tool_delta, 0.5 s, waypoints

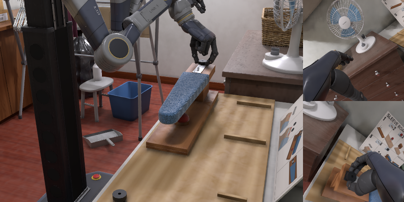R 169 330 1129, 0 100 1, 89 0 -46, 22, tips 14 28 124, 24 65 125, 6 66 125, -10 41 57, -22 41 52. L 153 234 1476, 32 94 -12, -88 34 34, 96, tips 15 12 123, 21 -106 124, 4 -106 125, -13 -107 122, -28 -104 102. Base. Camera 477, 0 39 92, 100 1 0

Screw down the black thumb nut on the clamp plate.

R500500499499499546486t503506499i499497500m501494498r499502499l500501499 L500500500500500500500 B500500500
